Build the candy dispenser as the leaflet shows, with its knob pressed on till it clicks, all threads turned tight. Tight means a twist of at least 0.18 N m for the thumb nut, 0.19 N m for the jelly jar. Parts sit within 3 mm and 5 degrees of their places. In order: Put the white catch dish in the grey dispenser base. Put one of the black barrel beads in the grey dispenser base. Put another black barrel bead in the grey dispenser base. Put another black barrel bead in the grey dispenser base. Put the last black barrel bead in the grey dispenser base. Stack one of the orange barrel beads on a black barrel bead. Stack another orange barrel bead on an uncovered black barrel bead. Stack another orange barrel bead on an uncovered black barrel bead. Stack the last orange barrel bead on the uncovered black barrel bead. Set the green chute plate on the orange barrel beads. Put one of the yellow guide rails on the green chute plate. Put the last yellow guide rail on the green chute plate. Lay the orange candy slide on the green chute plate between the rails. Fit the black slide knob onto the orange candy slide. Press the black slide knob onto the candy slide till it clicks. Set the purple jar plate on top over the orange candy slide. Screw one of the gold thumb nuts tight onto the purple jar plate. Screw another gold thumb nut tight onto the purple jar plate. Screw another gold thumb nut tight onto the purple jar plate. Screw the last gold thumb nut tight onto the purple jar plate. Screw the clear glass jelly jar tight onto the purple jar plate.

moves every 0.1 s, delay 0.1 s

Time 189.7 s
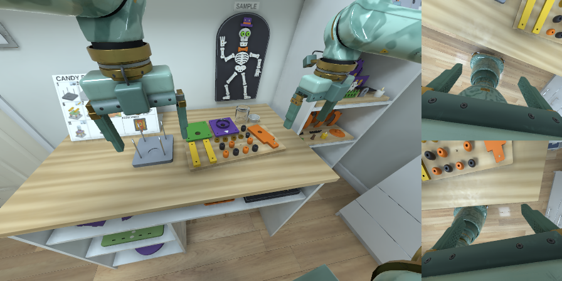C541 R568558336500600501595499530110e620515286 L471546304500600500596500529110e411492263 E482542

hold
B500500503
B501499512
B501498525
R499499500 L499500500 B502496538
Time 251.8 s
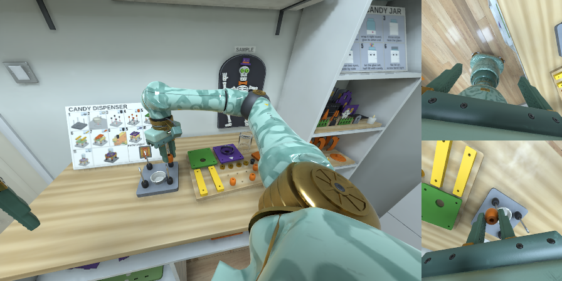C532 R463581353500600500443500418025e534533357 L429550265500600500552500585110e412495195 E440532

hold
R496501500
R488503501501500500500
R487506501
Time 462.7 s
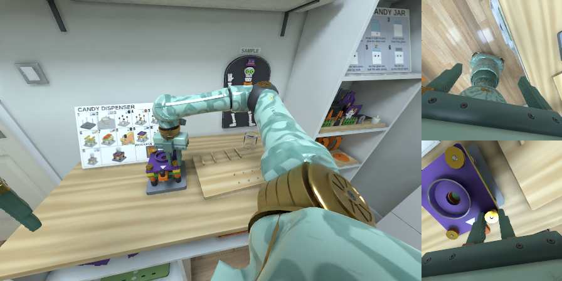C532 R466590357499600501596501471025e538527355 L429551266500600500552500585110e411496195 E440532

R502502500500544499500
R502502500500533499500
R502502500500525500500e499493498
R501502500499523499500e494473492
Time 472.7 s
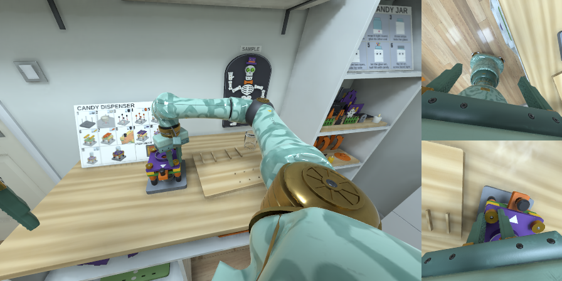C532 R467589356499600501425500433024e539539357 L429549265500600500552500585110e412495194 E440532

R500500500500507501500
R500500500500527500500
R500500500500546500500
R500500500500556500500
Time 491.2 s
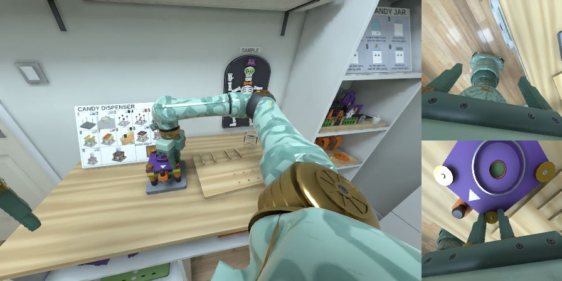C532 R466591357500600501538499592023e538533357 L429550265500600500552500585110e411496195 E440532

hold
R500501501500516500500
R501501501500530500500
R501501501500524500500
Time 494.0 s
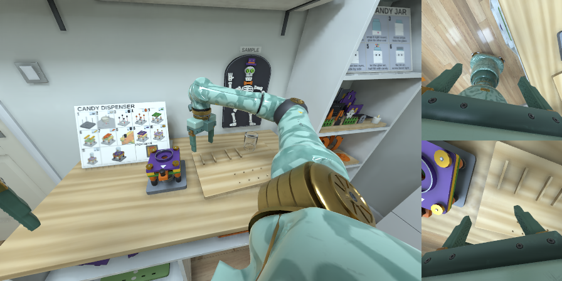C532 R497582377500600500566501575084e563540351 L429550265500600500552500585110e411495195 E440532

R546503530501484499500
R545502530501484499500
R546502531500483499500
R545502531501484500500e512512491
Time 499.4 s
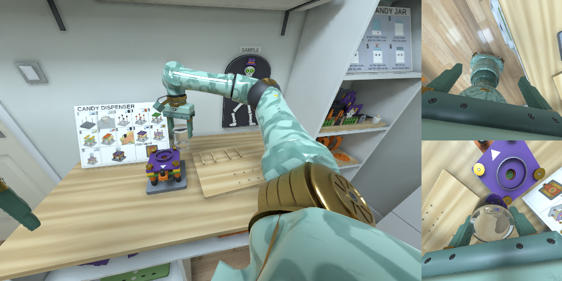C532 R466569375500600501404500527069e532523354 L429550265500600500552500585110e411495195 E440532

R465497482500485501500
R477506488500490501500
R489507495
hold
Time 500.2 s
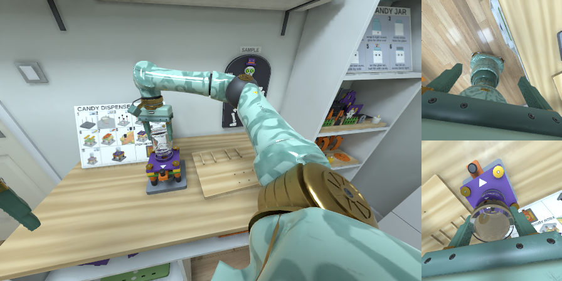C532 R453570369500600501400500509069e523523354 L429550265500600500552500585110e411495195 E440532

R499510501
R500511501
R500508500
R501507500
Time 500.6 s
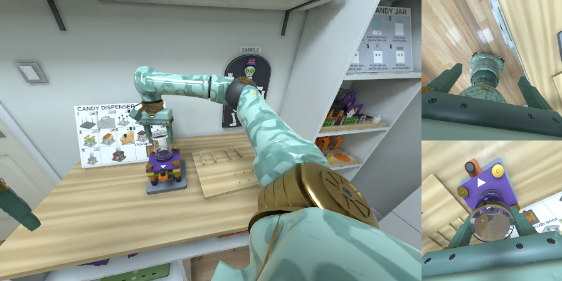C532 R452574369500600501400500509069e522525354 L429550265500600500552500585110e411495195 E440532

R500507500
hold
R501501499501503501500
R501501500500521500500e501493498
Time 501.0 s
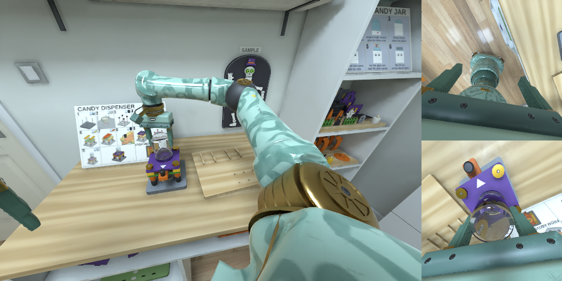C532 R452576369500600501400500510068e523526355 L429550265500600500552500585110e411495195 E440532

R501501501500541500500
R501501501500552500500
R501501501500555500500
R501501501500555499500
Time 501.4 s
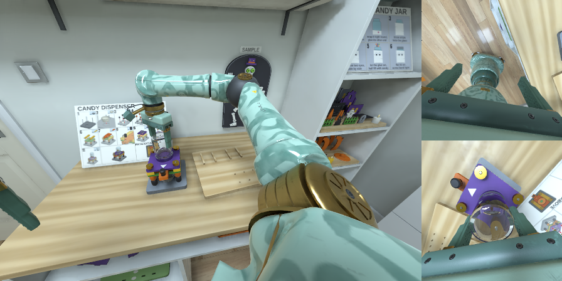C532 R452575369500600501427499569068e523521354 L429549265500600500552500585110e412495195 E440532

R501501501500554499500
R501501501500554499500e498500500
R502501501500554499500
R502501501500555500500e500502501
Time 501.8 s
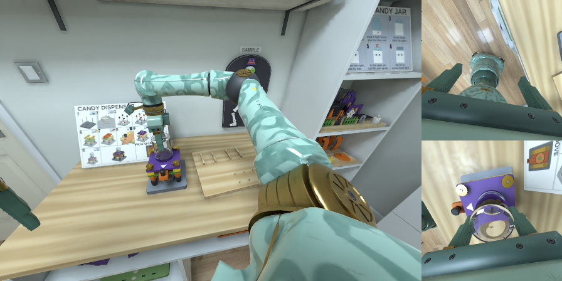C532 R452576369501600501506499600068e522520353 L429550265500600500552500585110e412495195 E440532

R502501501500555500500
R502501500500554500500e500502501
R502501500500555499500
R502501500500554499500e499500500
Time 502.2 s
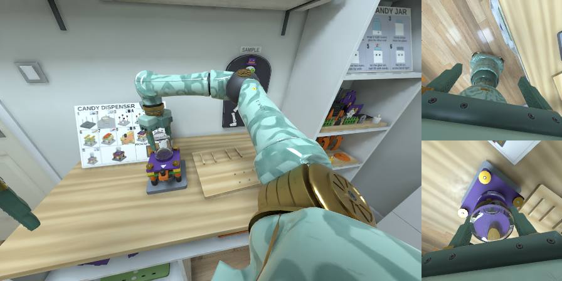C532 R452576369501600500567499574068e522519353 L429550265500600500552500585110e412495195 E440532

R502500500500554500500e499501501
R502500500500555500500e502502501
R502500500500554499500e500503501
R502500500500555499500
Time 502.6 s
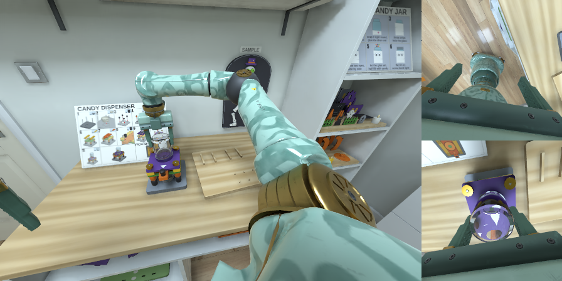C532 R452576369500600500600500506068e523520353 L429550265500600500552500585110e412495195 E440532

R502500500500555499500e501500500
R502500500500554499500
R502500500499552499500
R502500500499544499500
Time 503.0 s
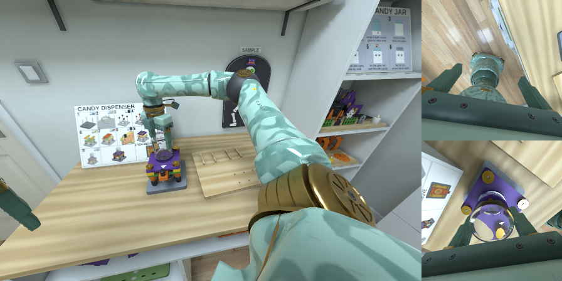C532 R452577369499600500576501435068e523519353 L429550265500600500552500585110e411495195 E440532

R502500500499535499500
R501500499499530499500e493475489
R502500500499525499500e489463482
R502500500500515499500
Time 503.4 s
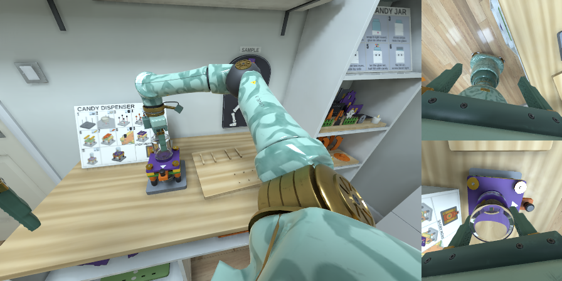C532 R452577369499600500540500409069e520510349 L429550265500600500552500585110e411495195 E440532

hold
hold
hold
R502500500500496500516
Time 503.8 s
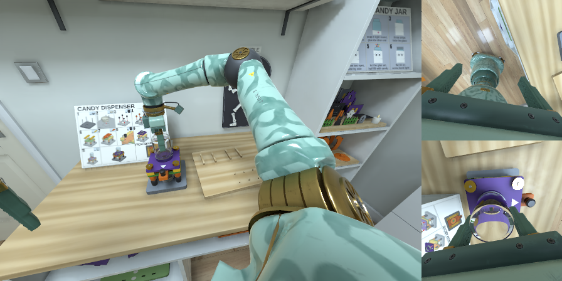C532 R452576369499600500536500407069e520508348 L429550265500600500552500585110e412495195 E440532

R502500500500494500500
R501500500500495500500
R500499500500494499500e499506503
R500499499500478500500e504519510
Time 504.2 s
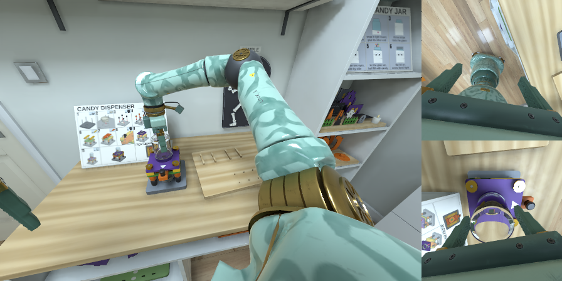C532 R452577369500600500546500411085e520509348 L429550265500600500552500585110e412495195 E440532

R500500499500460500500e506527513
R501500500500450500500
R501499500500448500500e502524509
R500499499499448501500
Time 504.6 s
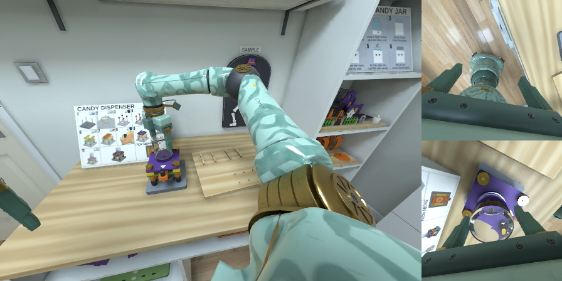C532 R452576369500600500589500454085e522519353 L429550265500600500552500585110e411495195 E440532

R501500500500448500500
R500499500500448500500
R500499499500447500500
R500499499500447501500
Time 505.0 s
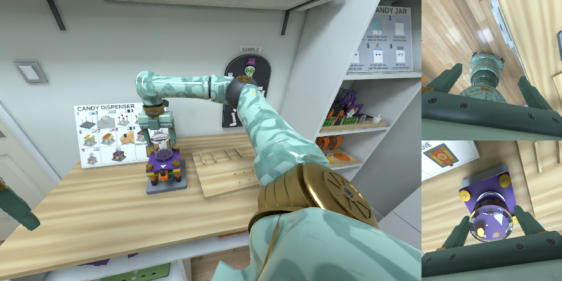C532 R453576369501600500596499527085e522524354 L429550265500600500552500585110e412495195 E440532

R500500500500448501500
R501500500500448500500
R500499500500451500480
R500499499500467500500
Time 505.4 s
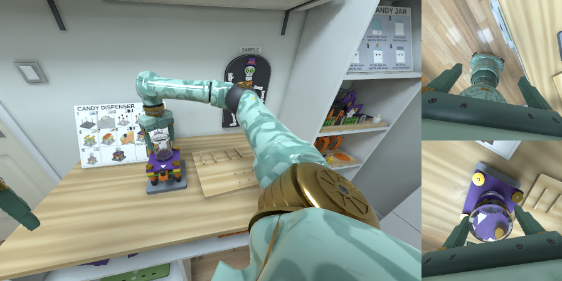C532 R453576369501600501553499585077e522529355 L429550265500600500552500585110e412495195 E440532

R500499499500485500500
R501500500500497500500
R501500500500506500500
R501500500500523500494
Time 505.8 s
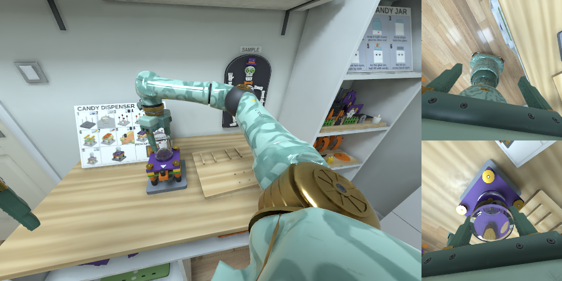C532 R452576369501600501544499590070e522529355 L429550265500600500552500585110e412495195 E440532

R501500500500540500500
R501500500500549500500
R501501500500550499500
R501501500500551499500e500487497 Le500500501
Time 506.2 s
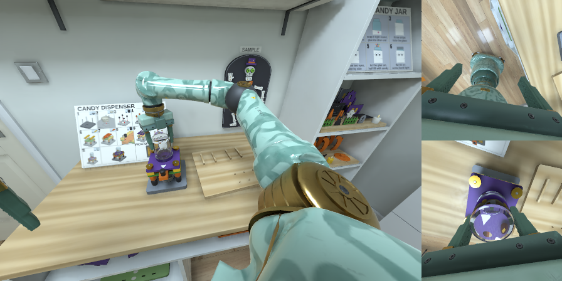C532 R452576369500600500588500547070e523526355 L429550265500600500552500585110e412495195 E440532

R502501500500551499500
R502501500500550499500
R502501500500550499500
R502502500500550499500
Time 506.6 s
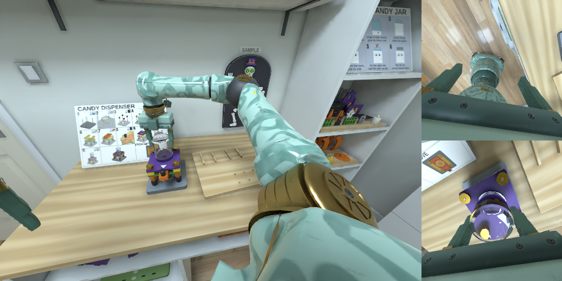C532 R452577369500600500597500477070e523522354 L429550265500600500552500585110e411495195 E440532

R502502500499547499500
R502502500499531499500
hold
hold
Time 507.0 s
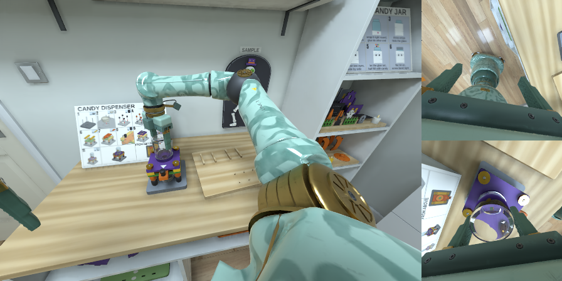C532 R452577369499600500578501438070e523520353 L429550265500600500552500585110e411495195 E440532

hold
R502501500499510499500
R502501500499518499500
R502501500499514499500
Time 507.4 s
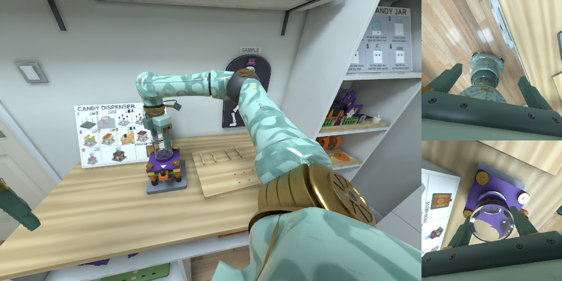C532 R452577369499600500568501427070e523519353 L429550265500600500552500585110e412495195 E440532

R502501500499506499500
hold
hold
R502501500499498499514
R502501500499495499500
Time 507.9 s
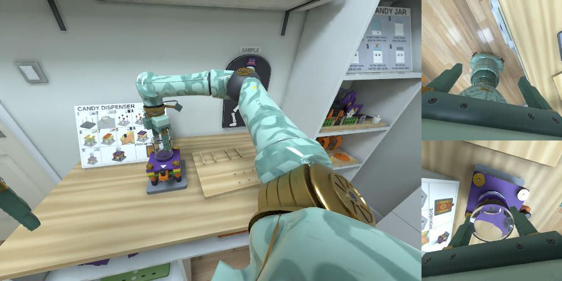C532 R452577369499600500568501426078e523519353 L429550265500600500552500585110e411495195 E440532

R501501499499495499500
R500500499500496500500
R500499499500492500500
R500498499500485500500
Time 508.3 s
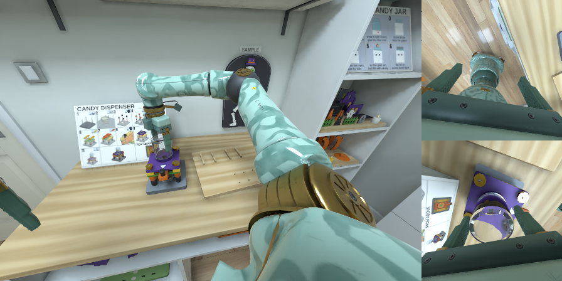C532 R453577369500600500572500431084e523519353 L429550265500600500552500585110e411495195 E440532

R500498499500480500500
R501498500500480500480
R501499500500486500500
R501500500500492500500
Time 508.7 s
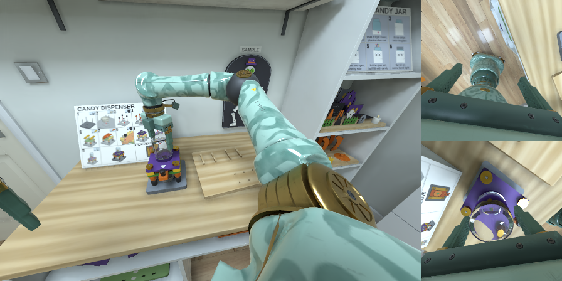C532 R453577369500600500588500452070e522521353 L429550265500600500552500585110e411495195 E440532

R501500499500498500500
R501500499500503500500
R501501499500508500500
R501502499500510500500
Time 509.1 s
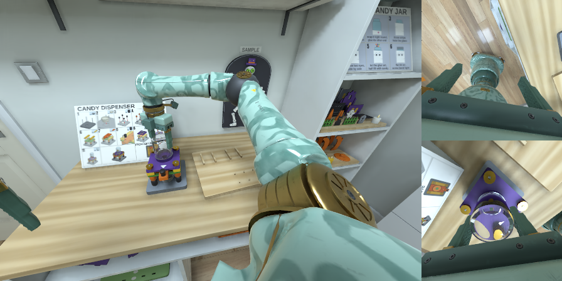C532 R452577369500600500588500453069e522521353 L429550265500600500552500585110e411495195 E440532

R501502499500508500500
hold
hold
R501502499500502500515
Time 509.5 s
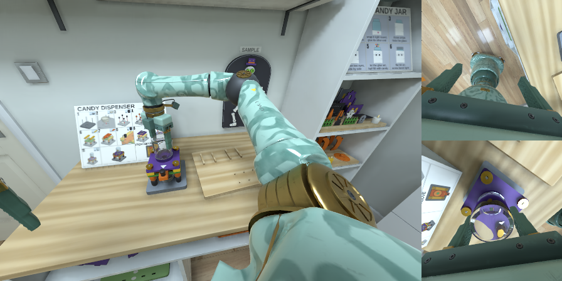C532 R452577369500600500585500447069e522520353 L429550265500600500552500585110e411495195 E440532

hold
hold
hold
R500496500
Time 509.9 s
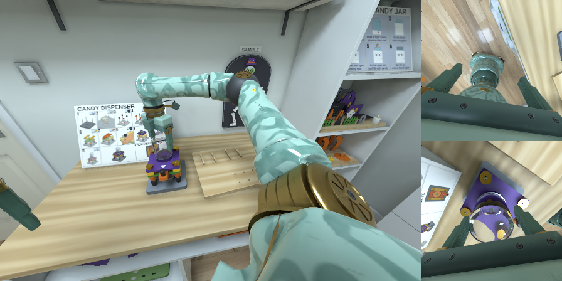C532 R453577369500600500584499446084e522520353 L429550265500600500552500585110e411495195 E440532

R500484500
R501469498
R504459491
R508458482
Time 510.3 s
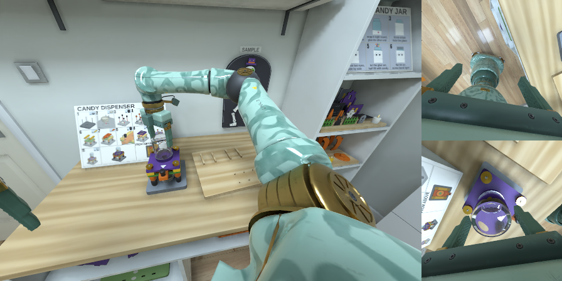C532 R453569369500600500584500446084e523516352 L429550265500600500552500585110e412495195 E440532

R515469468
R520483458
R520491459
R516494468
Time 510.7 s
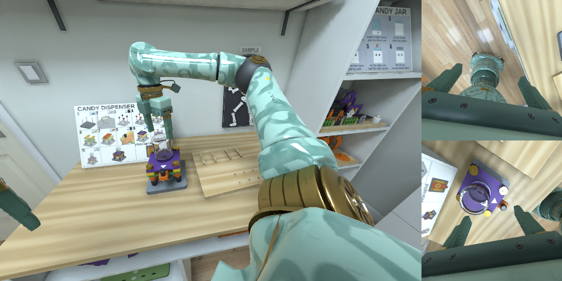C532 R459558355500600500584501446084e531511350 L429550265500600500552500585110e411495195 E440532

R509497481
hold
R501500499
hold
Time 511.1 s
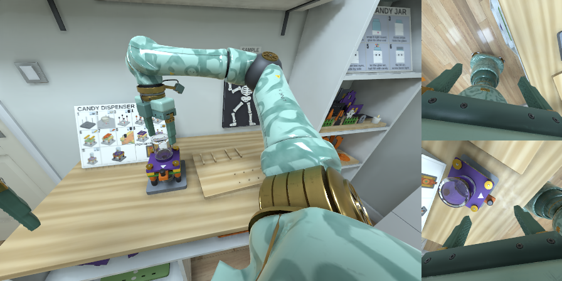C532 R461557349500600500584500446084e533510350 L429550265500600500552500585110e411495195 E440532

hold
hold
hold
hold
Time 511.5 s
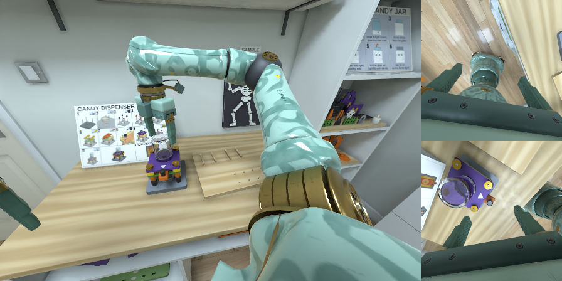C532 R462557349500600500584500446084e533510350 L429550265500600500552500585110e411495195 E440532

hold
hold
hold
hold
